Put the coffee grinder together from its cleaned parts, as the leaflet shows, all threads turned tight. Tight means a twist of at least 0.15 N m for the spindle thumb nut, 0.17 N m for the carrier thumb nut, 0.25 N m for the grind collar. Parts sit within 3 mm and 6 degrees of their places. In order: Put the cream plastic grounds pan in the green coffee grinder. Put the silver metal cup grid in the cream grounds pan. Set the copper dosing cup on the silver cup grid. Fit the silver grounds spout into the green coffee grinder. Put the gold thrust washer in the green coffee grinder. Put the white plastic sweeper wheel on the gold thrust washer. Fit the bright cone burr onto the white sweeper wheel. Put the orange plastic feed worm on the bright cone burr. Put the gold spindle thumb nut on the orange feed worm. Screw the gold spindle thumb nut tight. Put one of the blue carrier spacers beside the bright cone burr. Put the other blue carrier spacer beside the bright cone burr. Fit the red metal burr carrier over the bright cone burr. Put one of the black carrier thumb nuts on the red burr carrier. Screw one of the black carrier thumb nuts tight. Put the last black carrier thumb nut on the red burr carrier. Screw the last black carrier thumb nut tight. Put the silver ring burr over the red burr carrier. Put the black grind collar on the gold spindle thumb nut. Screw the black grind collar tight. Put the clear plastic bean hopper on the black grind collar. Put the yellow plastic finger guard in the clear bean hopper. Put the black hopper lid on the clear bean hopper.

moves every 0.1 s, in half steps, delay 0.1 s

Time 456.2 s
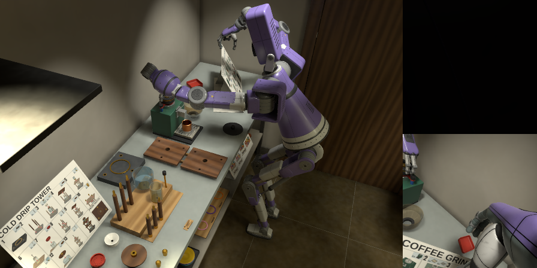C540 R542736736500600500403500525061t515509625i524584625m507585626r490541566e622724766 L456775664500600499454499411088t516504624i525401625m507401625r490459557e500744604

L502500498502422500500i499496500r500501506
L500500500502406500500r500500505
L500500500502400500500r500500504e513512419
L500500500502398500500
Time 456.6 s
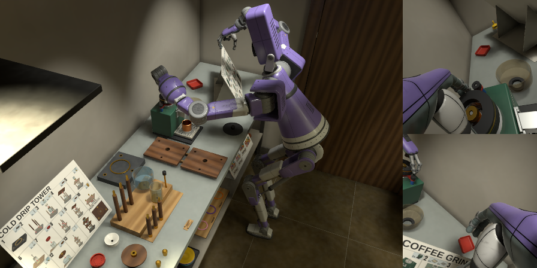C540 R542736736500600500403500525061t515509625i524584625m507585626r490541566e622724766 L456775663500600499518499402096t515509624i524398625m507398625r490460564e502750586

L500500500502398500500
L502500502502398500500r500500501
L500498502502398500500
L500500502500408500500t500496500i500502500m500504500
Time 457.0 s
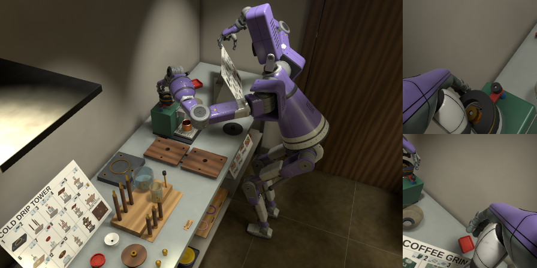C540 R542736736500600500403500525061t515509625i524584625m507585626r490541566e622724766 L457775663500600500585500448096t515509624i524397625m507398625r490460566e502749582

L500500500500446500500t500495500i500507500m500505500
Lt500495500i500509500m500506500
Lt500495500i500504500m500506500
Lt500499500i500499500m500501500
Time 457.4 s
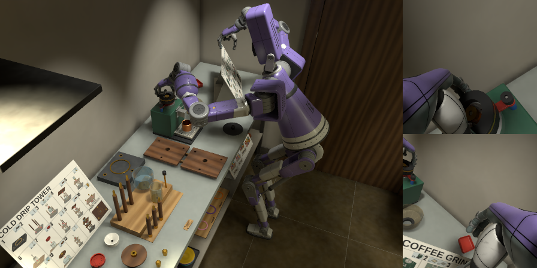C540 R542736736500600500403500525061t515509625i524584625m507585626r490541566e622724766 L457775663500600500593500462083t516503624i523406626m507404625r490460566e502749585

L500500502498502500500t500488501i500503500m500505500r500500499
L500500502500512500500t500475501i499511501m500510500r500500497
L500500500500548500500t501464499i499517501m500516499
L500500498500584500500t501469499i499513501m500513499r500500497
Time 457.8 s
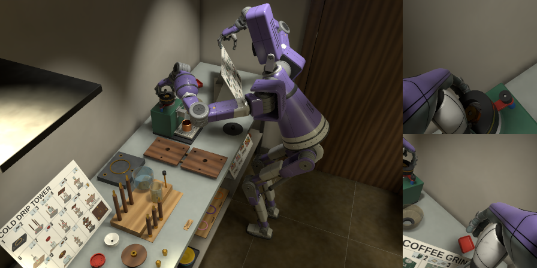C540 R542736736500600500403500525061t515509625i524584625m507585626r490541566e622724766 L457775663500600500586500449077t515499625i523407626m506407625r490460564e502749583

L498500498500600500500t501472498r500500497
L496500500500600498500t500475499i499512500
L496500500500600498500t499476499m500512499r500500497
L498500500502602500500t498478500i499510501m500511500r500500497
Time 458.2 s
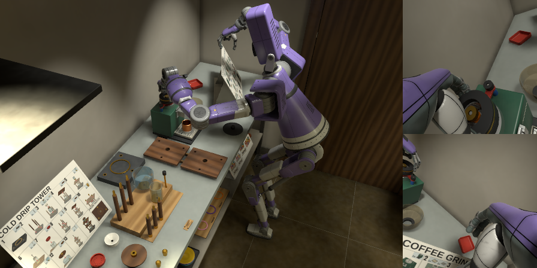C540 R542736736500600500403500525061t515509625i524584625m507585626r490541566e622724766 L457775663500600499528499404077t517499625i524407626m506407625r490460561e502750584

L498500500502602500500t498481500i499508501m500508500
L498500502500598500500t498485500i499506501m500507500r500499497
L498500502500580500500t497486500
L498500502500564500500i499507500
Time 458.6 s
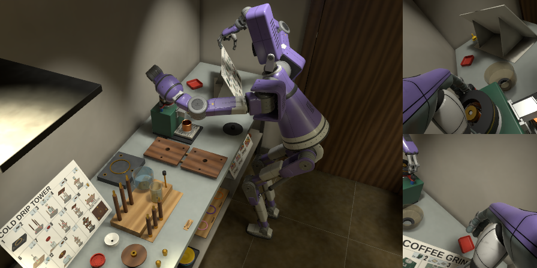C540 R542736736500600500403500525061t515509625i524584625m507585626r490541566e622724766 L456775663500600500455500411078t517499625i524407626m506407625r490459557e500746601

L498500502498556500500r500499499
L500500502498544500500t498492500i500504500m500504500
L502500502500522500500t500499500i500500501m500501500r500500501
Lt500501500i500499500m500499500r500501501
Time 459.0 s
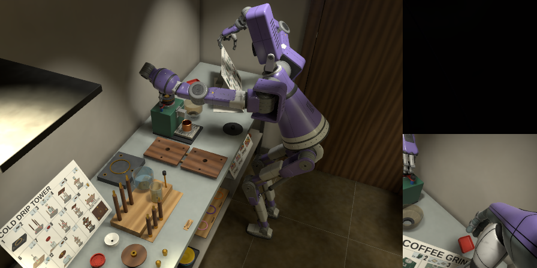C540 R542736736500600500403500525061t515509625i524584625m507585626r490541566e622724766 L457775663500600500434500424079t516501624i524407626m506407625r490458556e501739615

L500500502t500501500i500498500m500498500
L498500502498490500500t500501500i500497500m500497500
L498500502498466500500t500502500i500497500m500497500e491528439
L500500500500448500500t499505500i500493500m500493500r500501503
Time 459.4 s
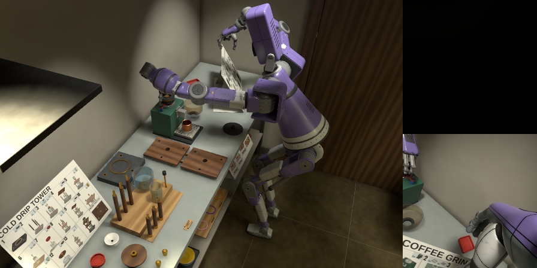C540 R542737736500600500403500525061t515509625i524584625m507585626r490541566e622724766 L456775664500600499448499415085t517503624i524403626m506403625r490459557e500741610

L504500498502442500500t499506500i500495500r500501505
L502498498502428500500r500501506
L500500500500408500500r500500505e510526405
L500502500500398500500r500500504
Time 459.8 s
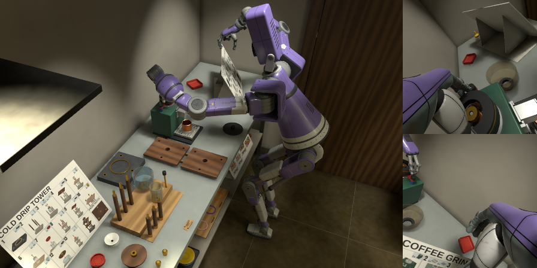C540 R542736736500600500403500525061t515509625i524584625m507585626r490541566e622724766 L456775664500600498495498400096t516509624i524398626m506398625r490460563e501748590

L502502498502396500500
L500500500502396500500
L500500502502396500500t499500500
L500498502502396502500
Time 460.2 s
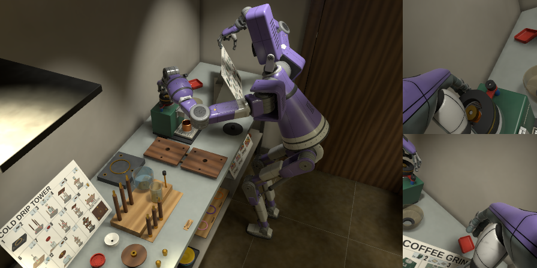C540 R542736736500600500403500525061t515509625i524584625m507585626r490541566e622724766 L457775663501600499567499426096t516509624i524398626m506398625r490460566e503749581

L500498500502396502500e492488529
L500500500500396500500
L498500500500394500500
L500500502500396500500e489490587
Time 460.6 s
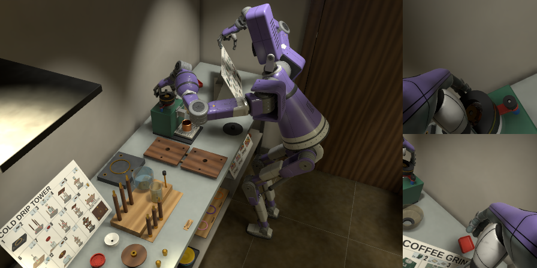C540 R542736736500600500403500525061t515509625i524584625m507585626r490541566e622724766 L456775663500600501600500504096t515509624i524398626m506398625r490460566e501747591

L502502502498394498500e493472591
L502502500498394498500e498450593
L500500500498398500500e505426586
L500498498498430500500e507440560
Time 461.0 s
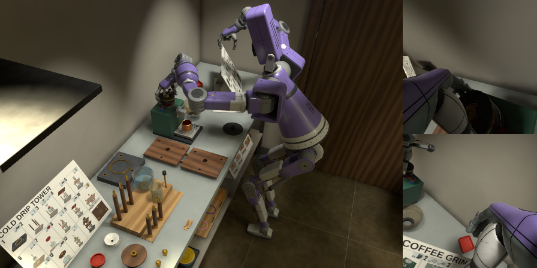C540 R542736736500600500403500525061t515509625i524584625m507585626r490541566e622724766 L456775664500600501571500571096t515509624i524398626m506398625r490460566e500738609

L500494498498470500500
hold
L500500500500500500500
hold
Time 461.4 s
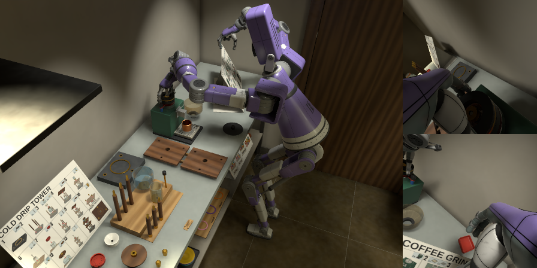C540 R542736736500600500403500525061t515509625i524584625m507585626r490541566e622724766 L457775663500600500566500575096t515509624i524398626m506398625r490460566e501734613

Lt500498500m500502500
Lt500493501i500505500m500505500
Lt500495500i500510500e500494500
L500500502t500495500m500505500
L500500502500502500500t500499500i500502499m500505500e502484498
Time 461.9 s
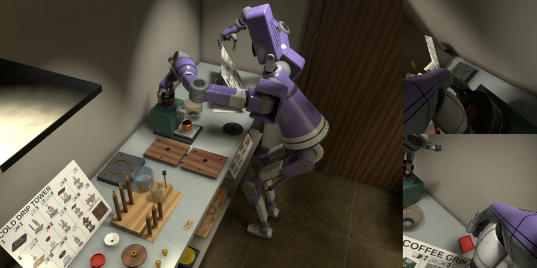C540 R542736736500600500403500525061t515509625i524584625m507585626r490541566e622724766 L457775664500600500566500575084t515503624i524407626m506403625r490460566e501734613

Lt500497501m500501500e502484496
Lt501484502i499507501m500507500r500500498
Lt501469500i499514501m500513499r500500497e502488498
L500498500500504500500t501464498i499518501m500517499
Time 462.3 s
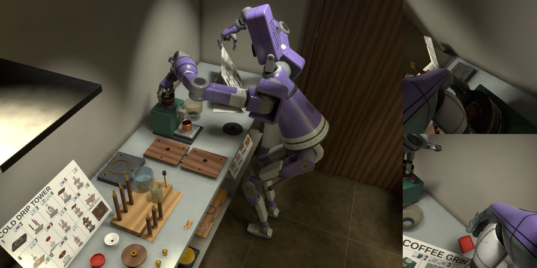C540 R542736736500600500403500525061t515509625i524584625m507585626r490541566e622724766 L457775664500600500567500574078t515500625i524407626m506406625r490460564e501730612

Re500500500 L500498498500534500500r500500497e499472466
L500500498500572500500t501465497i498518500m500517498r500500497
L500500496500592498500e499486410
L500500496500598498500t502465497r500500497
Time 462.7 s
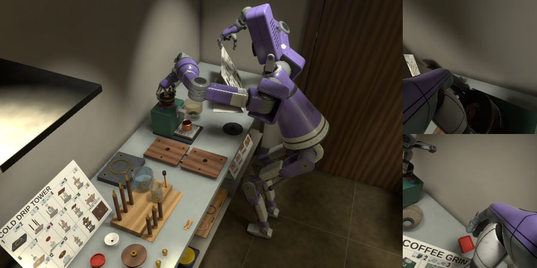C540 R542736736500600500403500525061t515509625i524584625m507585626r490541566e622724766 L457775664500600500593500537077t515499625i524408626m506407625r490460561e501726600

L498500498500598498500
L498500498502600498500t501466497i499517500r500499497
L498500498502600498500t500467497m501515498
L498500498502596500500t499468498i499516500m501514499
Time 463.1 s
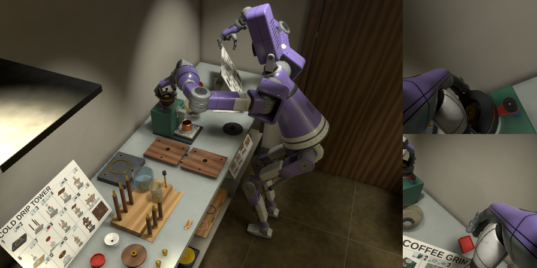C540 R542736736500600500403500525061t515509625i524584625m507585626r490541566e622724766 L457775663500600499594500466077t517499625i524408626m505407625r490459557e502730583

L498498500502566500500t497470498i499515500m501513499r500499499
L498498500500528500500t495473499i500514501m501512500
Lt493476499i500512500m502509499r500499499
Lt491479500i501511501m502508500r499499499
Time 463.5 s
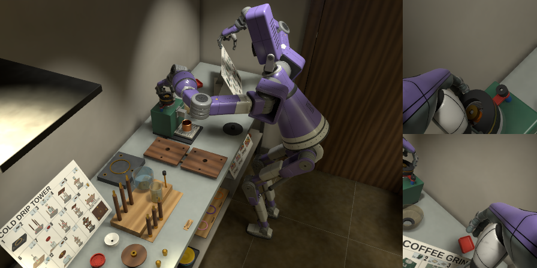C540 R542736736500600500403500525061t515509625i524584625m507585626r490541566e622724766 L456775663499600500581500441076t519499625i523408626m504408626r490458556e503732578

Lt494484500i501509501m502506500
Lt497493501i500504501m501503500r500499500
Lt502500500i499500500m499500500r501501501
Lt502501500i500499500m500499500
L502500504t502502500i500498500m500498500
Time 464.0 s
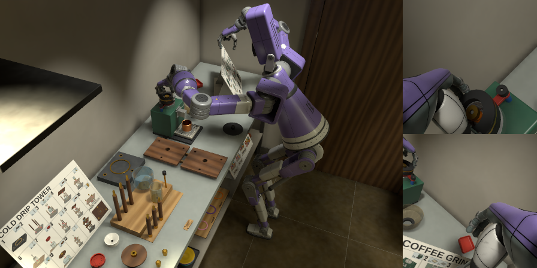C540 R542736736500600500403500525061t515509625i524584625m507585626r490541566e622724766 L456775663499600500581500441078t518500625i522407626m504407626r490458556e503732578

Lt501502500i500498500m501497500
Lt501504500i500495500m501495500
Lt498505500i501496500m502493500r500501504
Lt497503500i501497500m502495500r500501505
